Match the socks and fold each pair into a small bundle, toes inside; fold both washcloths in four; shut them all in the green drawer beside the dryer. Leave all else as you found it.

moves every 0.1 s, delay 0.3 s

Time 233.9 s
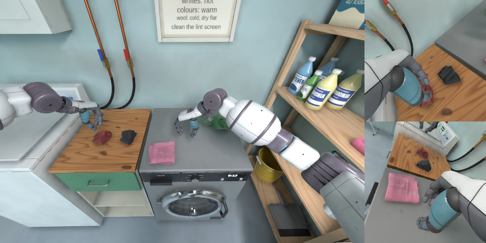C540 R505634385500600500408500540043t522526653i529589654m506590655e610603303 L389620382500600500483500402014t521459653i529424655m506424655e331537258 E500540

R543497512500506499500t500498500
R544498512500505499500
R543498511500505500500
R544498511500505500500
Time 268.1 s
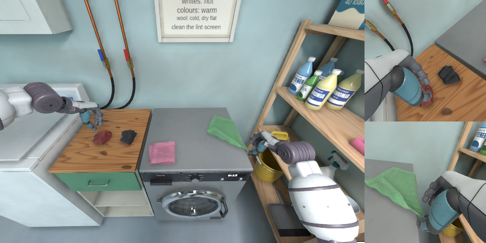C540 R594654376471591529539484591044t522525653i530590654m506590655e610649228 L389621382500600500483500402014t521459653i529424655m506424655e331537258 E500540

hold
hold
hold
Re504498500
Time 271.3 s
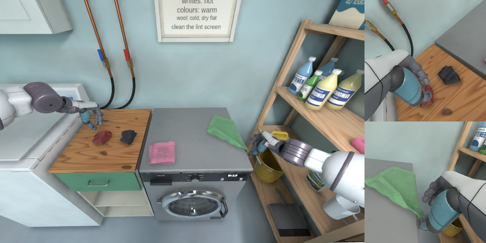C540 R594654376471591529538484591044t522525653i530590654m506590655e661581242 L389620382500600500483500402014t521459653i529424655m506424655e331537258 E500540

R495503501494509502500e495507511
R493503502492512502500
R493502502492512501500
R493502503492512501500
R494502502492511502500
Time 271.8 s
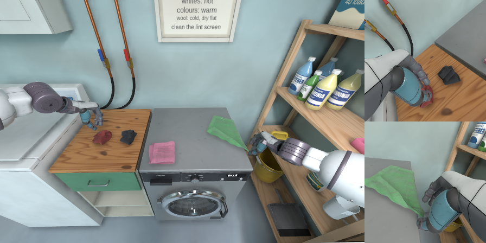C540 R593655376471592527544488589044t522525653i530590654m506590655e660583244 L389620382500600500483500402014t521459653i529424655m506424655e331537258 E500540

R496502501495507501500
R498500500498503500500
hold
R500500500
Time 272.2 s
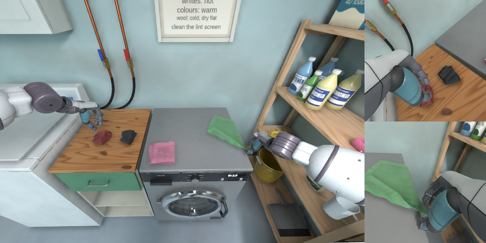C540 R591656377472594522558499581044t522525653i530590654m506590655e657588249 L389620382500600500483500402014t521459653i529424655m506424655e331537258 E500540

hold
hold
hold
R500501501
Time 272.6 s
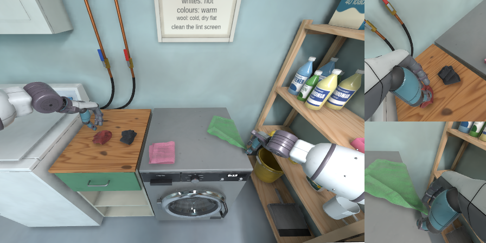C540 R590656377473594521560500580044t522525653i530590654m506590655e656589250 L389620382500600500483500402014t521459653i529424655m506424655e331537258 E500540

hold
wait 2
R499505501
R497510502
R496514503
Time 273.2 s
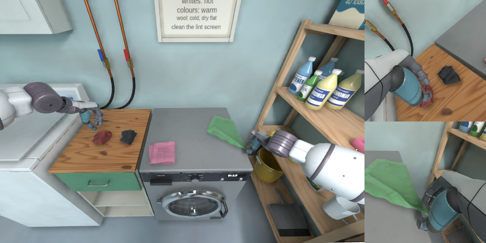C540 R590656377473594521560500580044t522525653i530590654m506590655e656589251 L389620382500600500483500402014t521459653i529424655m506424655e331537258 E500540

R496514503
R496514503
R496513503
R498508502
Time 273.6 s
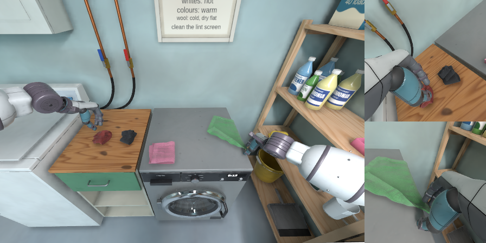C540 R589660378473594521560500580044t522525653i530590654m506590655e655591251 L389621382500600500483500402014t521459653i529424655m506424655e331537258 E500540

hold
hold
Rt500500501
hold
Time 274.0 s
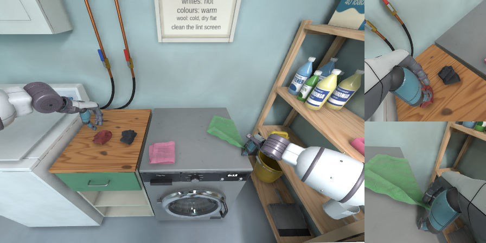C540 R588663379472594520560500580045t521525653i530590654m506590655e654594253 L389620382500600500483500402014t521459653i529424655m506424655e331537259 E500540

R499504500t500503501i500497501m500496500
R499504500t500505500i500496500m500495500
R499503500t500506500i500495500m500494500
Rt500506500i500493500m500494500
R499503501t500506500i500495500m500494500
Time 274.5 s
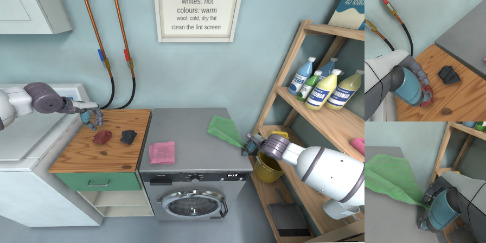C540 R588663379472594520560501580042t521526654i530589655m506589655e654594253 L389621382500600500483500402014t521459653i529424655m506424655e331537259 E500540

Rt500506500i500494500m500494500
Rt500507500i500494500m500494500
Rt500508500i500494500m500494500
R500503500t500508499i500494500m500494500
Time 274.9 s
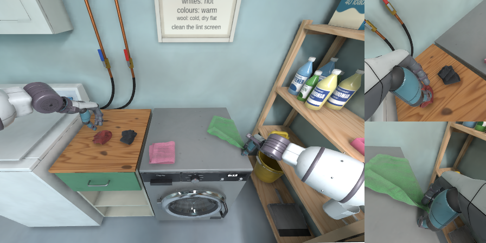C540 R588663379472594520560501580032t521529654i530583655m506581655e654594253 L389620382500600500483500402014t521459653i529424655m506424655e331537259 E500540

Rt500509499i500493500m500494500
Rt499508499i500493500m500493499
Ri500493499m500499499
Rt499505500i500493499
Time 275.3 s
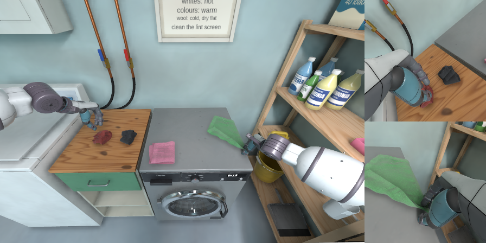C540 R588663379473594520560500580020t522536654i530576655m506576655e653594253 L389620382500600500483500402014t521459653i529424655m506424655e331537258 E500540

Rt499505499i500493499
Rt499505500i500495500
Rt499506500i500495500
Ri500494500
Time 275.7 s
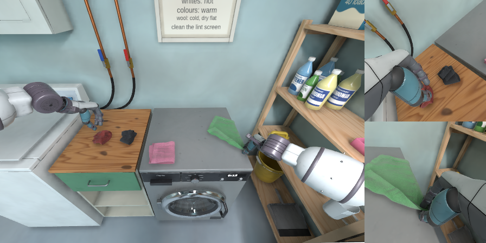C540 R588663379473594521560500580009t522542654i530568655m506575655e653594252 L389620382500600500483500402014t521459653i529424655m506424655e331537258 E500540

Rt500508499
Rt500505499i500496499
Rt501516495i499490496m500495498
Rt502526491i499483493m501491497
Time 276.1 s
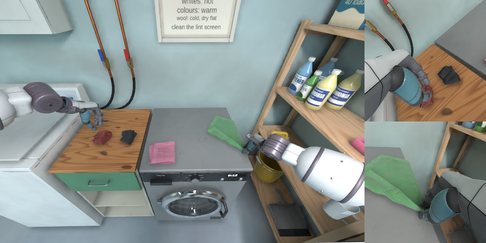C540 R588663379473594521560500580006t522544655i530565656m506576655e654594253 L389620382500600500483500402014t521459653i529424655m506424655e331537258 E500540

Rt503533487i498478491m501489496
hold
hold
Rm500492497
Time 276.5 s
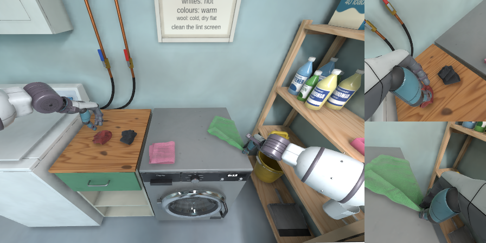C540 R588663379473594521560500580003t522546654i532565656m506574654e654594253 L389620382500600500483500402014t521459653i529424655m506424655e331537258 E500540

hold
R498501500
R497498500i496478491
R496494500
R494491501
R495490503t503529489i497480492m500498499e500496505
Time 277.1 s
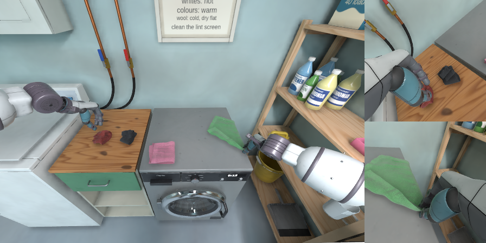C540 R588663379473594521560500580000t522547654i532564655m506570653e653594252 L389620382500600500483500402014t521459653i529424655m506424655e331537258 E500540

R494489504t502521493i497484494m500501500
R494490504t502516495i498488496m500502501
R492492504i500487495
R493493504
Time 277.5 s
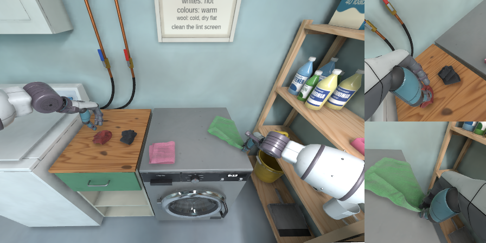C540 R586659379473594521560500580000t520547654i530565655m506566652e653594253 L389620382500600500483500402014t521459653i529424655m506424655e331537258 E500540

R494495503t503516495
R497498501i500485495
hold
hold
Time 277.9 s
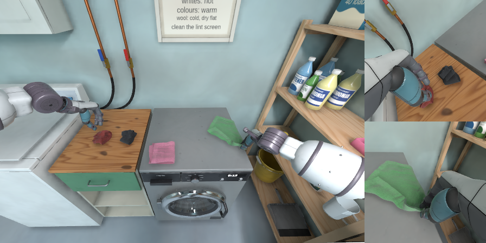C540 R583656381473594521560500580000t520548654i529567656m506568653e652594256 L389620382500600500483500402014t521459653i529424655m506424655e331537258 E500540

hold
R498497501500498499500 L503500500t500501500i500499500m500499500
R495493502500497498500 L507500500501501500500t500505500i500496500m500496500
R491487503500495497500 L513500500502502500500t500508500i500492500m500492500
R489484504499493497500 L517500499502503500500t500511500i500490500m500490500
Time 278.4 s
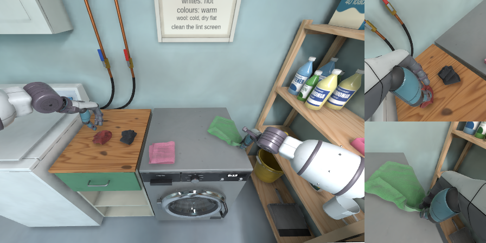C540 R583655381473594521560500580000t521547654i531566656m506569653e652594256 L389620382500600500483500402014t521459653i529424655m506424655e331537258 E500540

R487480505499492496500 L520499499503504499500t500511500i500489500m500489500
R486479505499491495500 L522499499503504499500t500511500i500489500m500490500
R485477505500491495500 L523501499503504499500m500493500
R484477505500490495500 L524500500503504499500
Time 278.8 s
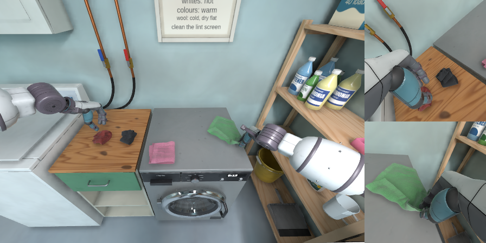C540 R580651382475595519555498583000t521547654i531566656m506569653e652593259 L394620382500600502480502402028t521466653i529417655m506417655e331537259 E500540

R484477505500491495500e497493514 L524499500503504499500e503497508
R485477506501491496500e497492514 L525499499503504499500e503497508
R485477507501492496500e496493513 L525499499503504499500e503498507
R485478506501492496500 L524500499503505499500e503501507
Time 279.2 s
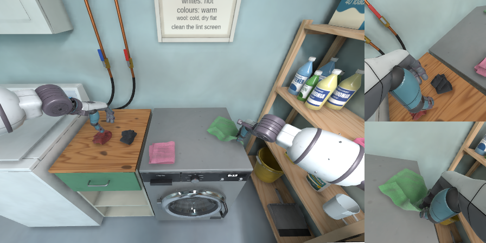C540 R574642384480597515544495590000t521547654i531566656m506568653e650592263 L403620382502600506475506403049t521477653i529407655m506407655e332538261 E500540

R484476506501492496500 L525499499504505498500e503500507
R484478506501492496500 L525501499503504498500
R485477507501492496500 L525500499503504498500
R486475507501491496500 L525498500503504499500
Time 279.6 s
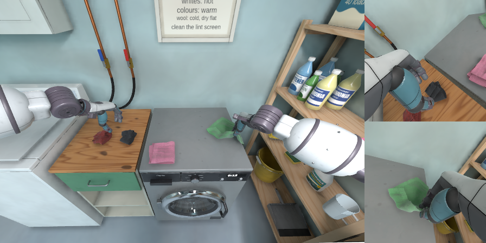C540 R568633387484598515533491594000t521547654i531566656m506568653e648589269 L413619382503599510469511405050t521477653i530406655m506407655e334537265 E500540

R486477506501491496500 L525500499504504499500
R486477507501492497500 L526500499504504499500
R487476507501492497500 L525501499503505498500
R488475507501492497500 L525499501503505498500e506500512
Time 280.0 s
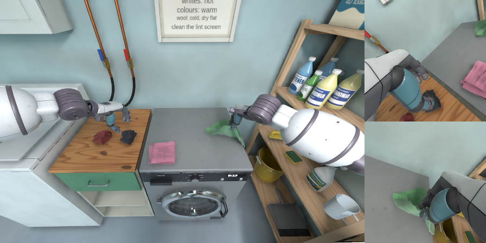C541 R563623389488598514522489597000t521547654i531566656m506568653e646587274 L423619382506599514464515408050t521477653i529406655m506407655e335537268 E500540

R489476507502493497500e495490513 L524501501503504498500e506500512
R490477507502494498500e495490512 L525500501504504498500
R491475508502495498500e495490512 L525500501504504498500
R491475508501495498500 L525501501503504498500
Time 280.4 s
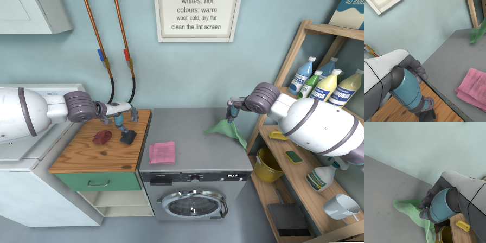C540 R558614392492599514510486599000t521547654i531566656m506568653e644585280 L434619382509598518459520411050t521477653i529406655m506407655e337538272 E500540

R491475508501494498500 L525501501503504498500
R491474508502494499500 L525500502504504498500
R492474507502494499500 L525500501504504498500
R492474507502495498500 L525500501504504498500
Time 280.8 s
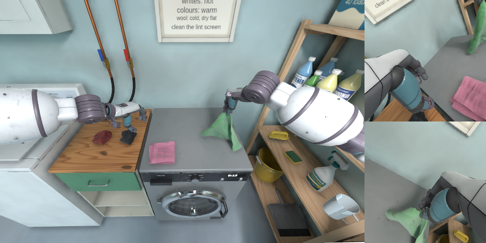C540 R554604395494599516502484599000t521547654i531566656m506568653e642581285 L444619382512597522455525415050t521477653i529406655m506407655e340540278 E500540

R493474508502495498500 L524500501503504498500
R493475508502494498500 L524501502503504497500
R494477508502495499500 L523501502503504497500e507506511
R495478507501495499500 L521500502503503498500
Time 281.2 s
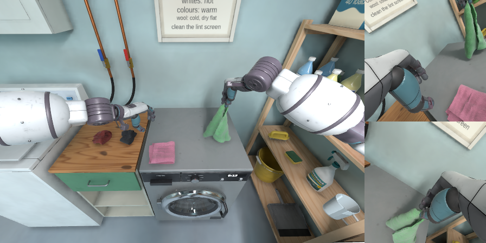C540 R550594398495598518493482598000t521547654i531566656m506568653e640578290 L454619383516595527451531419050t521477653i529406655m506407655e342543282 E500540

R496483505501496499500e497490507 L516499501503502499500
R498487504 L511501501502502499500
R499493502501499500500 L506500501
hold
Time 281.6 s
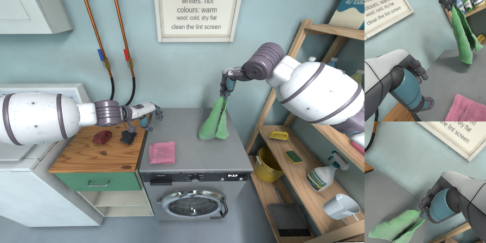C541 R548584401496598520486480597000t521547654i531566656m506568653e637575294 L464619384520593529448536423050t521477653i529406655m506407655e346546287 E500540

hold
hold
hold
hold
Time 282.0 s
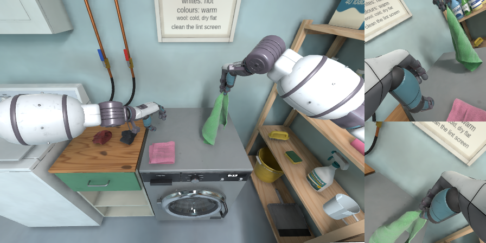C540 R547581402496598521483479596000t521547654i531566656m506568653e637573295 L467619384522593531447537424050t521477653i529406655m506407655e347547289 E500540

hold
hold
hold
hold
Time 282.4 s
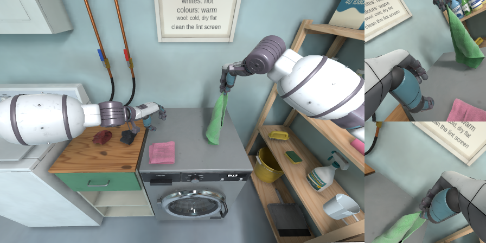C540 R547581402496598521483479596000t521547654i531566656m506568653e637573295 L467619384522593531447537424050t521477653i529406655m506407655e347547288 E500540

hold
hold
hold
hold
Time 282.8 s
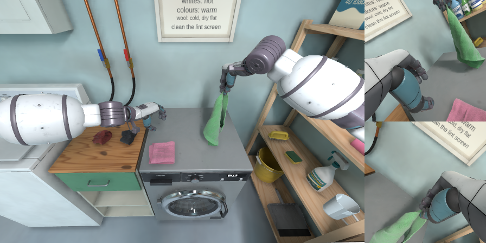C540 R547581402496598521483479596000t521547654i531566656m506568653e637573295 L467619384522593531447537424050t521477653i529406655m506407655e347547288 E500540

hold
hold
hold
hold
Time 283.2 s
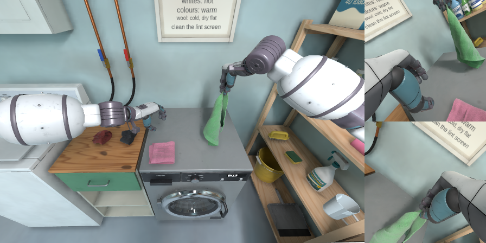C540 R547581402496598521483479596000t521547654i531566656m506568653e637573295 L467619384522593531447537424050t521477653i529406655m506407655e347547288 E500540

hold
hold
hold
hold
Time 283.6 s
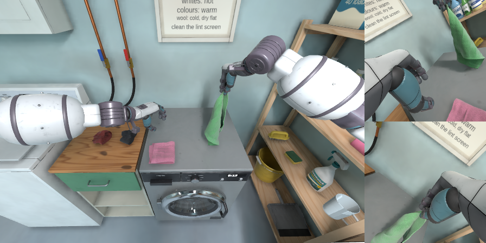C540 R547581402496598521483479596000t521547654i531566656m506568653e637573295 L467619384522593531447537424050t521477653i529406655m506407655e347547288 E500540

hold
hold
hold
hold
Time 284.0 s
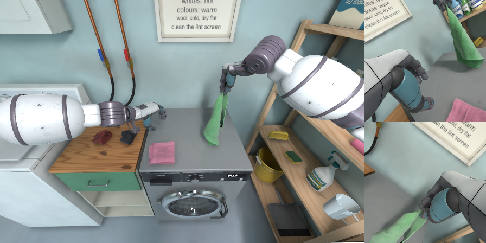C540 R547581402496598521483479596000t521547654i531566656m506568653e637573295 L467619384522593531447537424050t521477653i529406655m506407655e347547288 E500540

hold
hold
hold
hold
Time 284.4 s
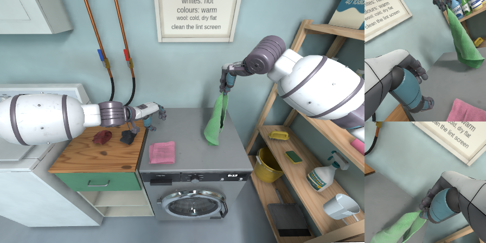C540 R547581402496598521483479596000t521547654i531566656m506568653e637573295 L467619384522593531447537424050t521477653i529406655m506407655e347547288 E500540

hold
hold
hold
hold
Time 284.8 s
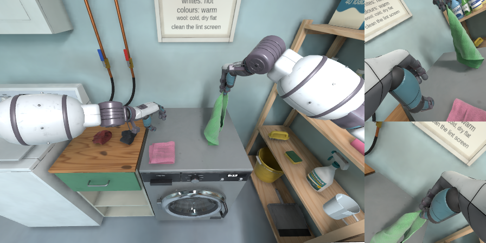C540 R547581402496598521483479596000t521547654i531566656m506568653e637573295 L467619384522593531447537424050t521477653i529406655m506407655e347547288 E500540

hold
hold
hold
hold
